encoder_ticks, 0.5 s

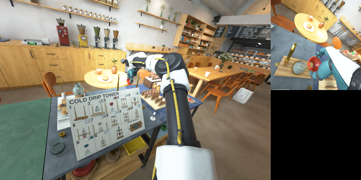R joints -23 128 60 122 -43 25, 530 -698 1012, -1 0 -100, 76 -65 -1, 51, tips 15 14 124, 24 80 125, 7 80 125, -10 43 56, -22 42 51. Torso joints 204. Base. Head -57 23. Camera 131 -84 1323, 42 -77 -47, -83 -54 15
1781,3508,2731,3440,1560,2334,51,15,14,124,24,80,125,7,80,125,-10,43,56,-22,42,51,204,0,0,2048,1396,2308

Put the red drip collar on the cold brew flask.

1599,3524,2639,3665,1671,2148,36,16,32,121,23,70,124,7,72,124,-10,43,56,-22,42,51,204,0,0,2048,1397,2308
